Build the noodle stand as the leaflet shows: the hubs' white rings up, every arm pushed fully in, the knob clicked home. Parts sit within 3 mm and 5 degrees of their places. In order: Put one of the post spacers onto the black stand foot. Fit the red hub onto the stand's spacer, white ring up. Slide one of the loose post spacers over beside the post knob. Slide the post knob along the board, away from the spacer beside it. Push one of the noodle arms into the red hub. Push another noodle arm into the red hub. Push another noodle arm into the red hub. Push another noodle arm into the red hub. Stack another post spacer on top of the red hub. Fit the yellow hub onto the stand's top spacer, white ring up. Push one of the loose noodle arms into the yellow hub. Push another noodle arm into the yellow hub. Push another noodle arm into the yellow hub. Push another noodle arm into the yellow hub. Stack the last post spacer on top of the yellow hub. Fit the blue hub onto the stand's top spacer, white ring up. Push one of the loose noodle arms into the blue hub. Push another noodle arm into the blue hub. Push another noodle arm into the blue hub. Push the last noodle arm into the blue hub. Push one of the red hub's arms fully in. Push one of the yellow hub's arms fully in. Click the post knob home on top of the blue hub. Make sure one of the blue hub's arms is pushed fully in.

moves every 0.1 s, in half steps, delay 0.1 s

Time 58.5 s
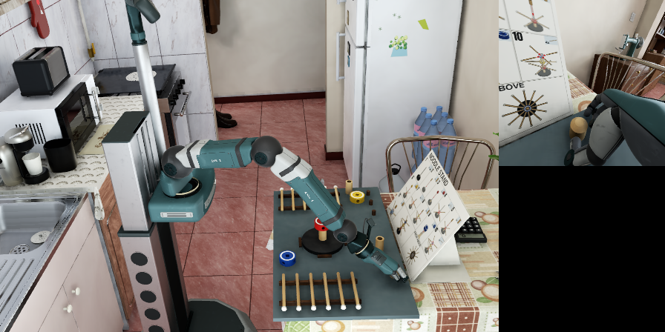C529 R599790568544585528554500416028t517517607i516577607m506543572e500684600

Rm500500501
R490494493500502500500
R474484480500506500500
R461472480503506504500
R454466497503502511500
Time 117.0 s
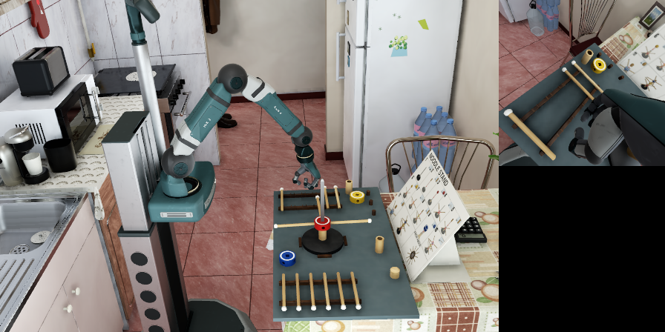C529 R529767675447585501585553504006t518532606i518562607m506543573e476641650

R435554570497508510500t500499501
R441550553497528505500
R460546529498526504500
R483540511500514500500
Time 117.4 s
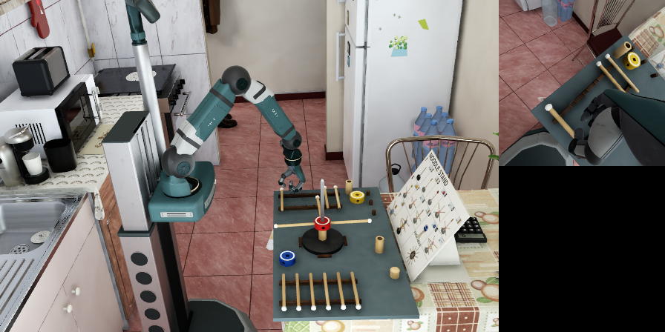C529 R515778689440580500580560501008t518531606i518563608m506543574e478647661

R496524503
R500508500500502500500
R500500500
hold
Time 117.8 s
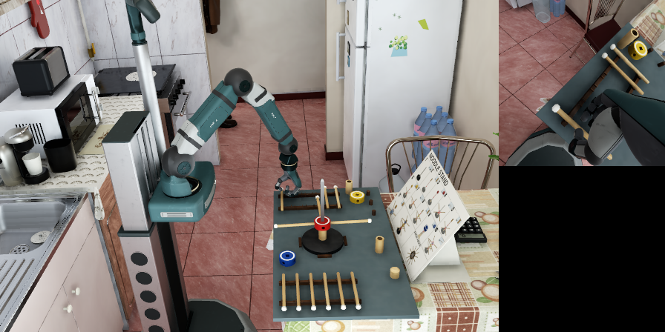C529 R513784691440580503580560496008t518530607i518563608m506543574e480650664

hold
R496510500
R493522501500498500500
R491526500
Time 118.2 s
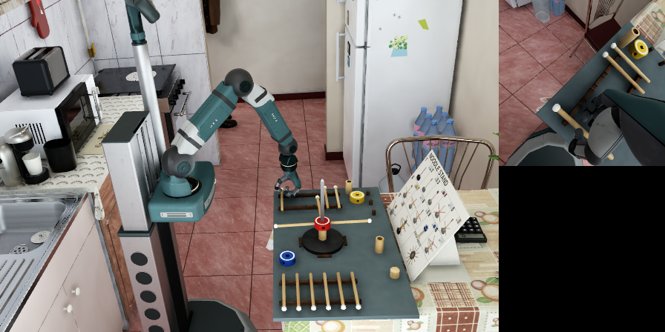C529 R512785691440580503580560496008t518530607i518563608m506543574e480650664

R494524499t500505500i500495500
R496516500
Ri500495500
Ri501495500
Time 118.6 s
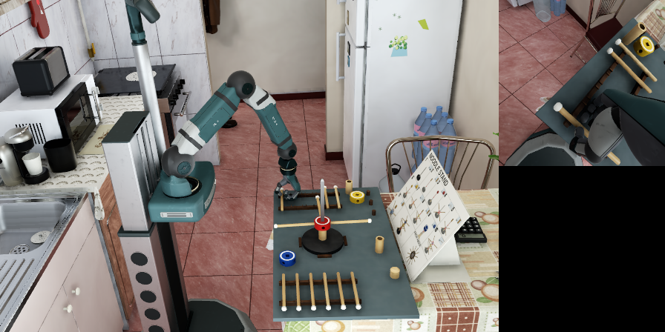C529 R512789691440580503580560496002t518534607i518559608m506543574e482653665

R496506500t500497500
Ri500495501
Ri500496500
Rt500504498i500498498
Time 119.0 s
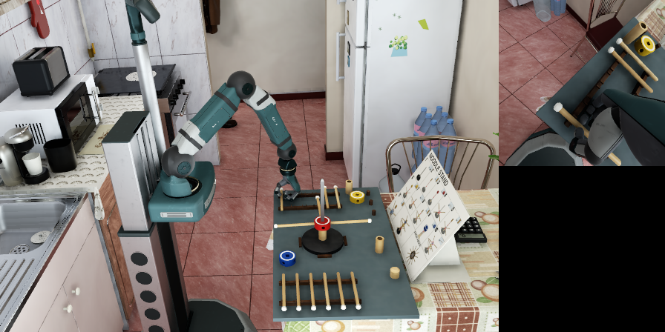C529 R511789691440580503580560496002t517532607i519554608m506543574e482653665

R496498498t501514493i502491493m500500497
R496476494500504500500t503521488i504484488
R498452483500512500500t503522487i504481485m500500497
R495444453500536500500t503521487i504479484m500500497
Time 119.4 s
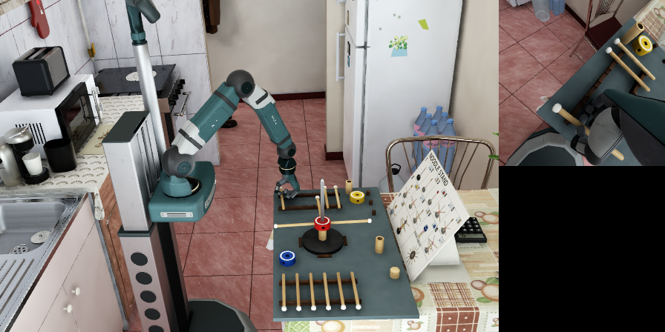C529 R511786690440580504580560494000t518536605i520554607m506543572e481652665

R491446421500560500500m500500497
R489450404499572502500m500500497
R488454401499576502500t503521487m500500497
R487456403499578502500
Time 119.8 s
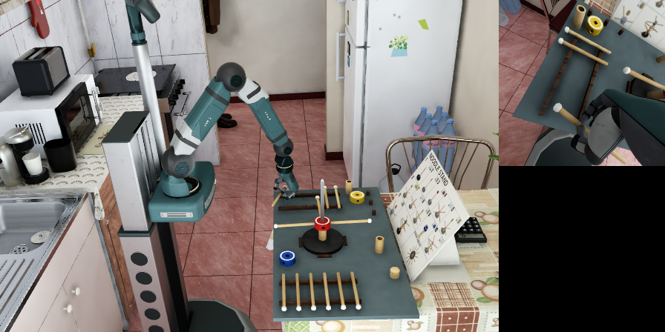C529 R509775675447580529570560461000t518536605i519554608m506543568e475641653

R486456405499578502500m500500497
R488458406499578502500
R491462408499578502500m500500497
R499470410499578502500
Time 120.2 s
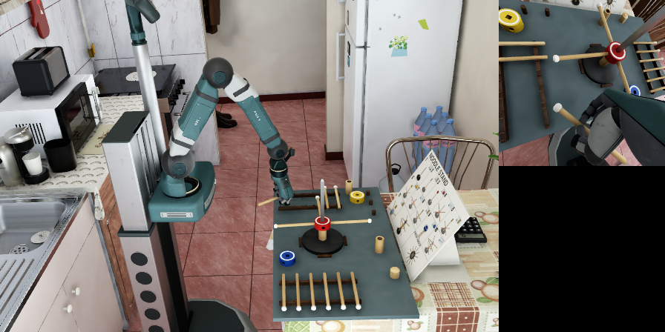C529 R508766656471580553538560430000t518536605i519554608m506543565e465632640

R506476411499578502500
R514482413500578500500m500501499
R523488413500578500500
R531498413500578500500
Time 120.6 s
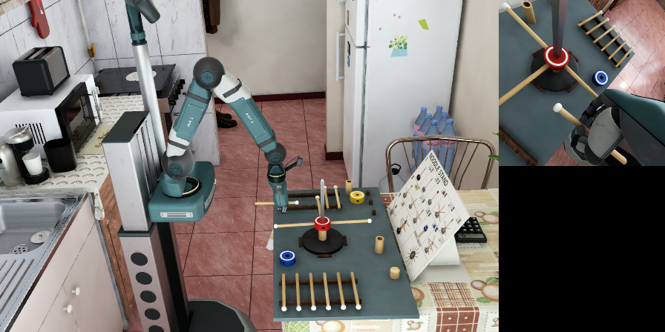C529 R511761637504580560493560420000t518536605i519554608m506544563e459628632

R543506412500578500500
R553512410500580500500
R560516409500580500500
R563520409498578499500
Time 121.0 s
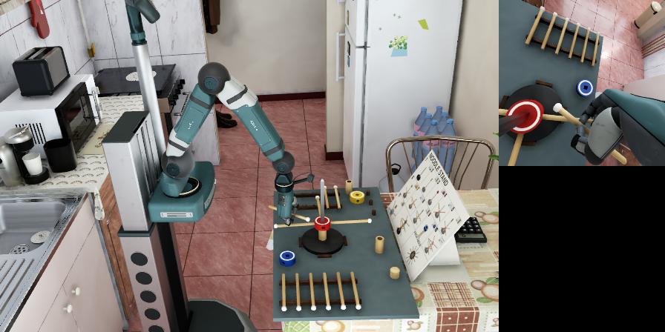C529 R520762621532580550456560433000t518536605i519554608m506544563e463631625

R564524407499578497500
R563526404499578497500
R560528405500578500500
R553532410500574500500
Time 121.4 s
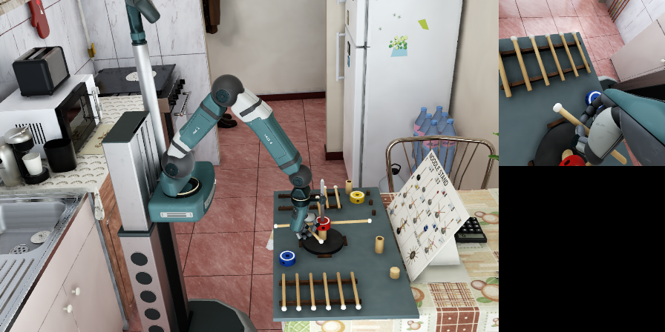C529 R536768597556580521425560473000t518536605i519554608m506544563e473638616

R543536425498564499500
R529532461499544497500
R516522495498522499500
R506510510500508500500
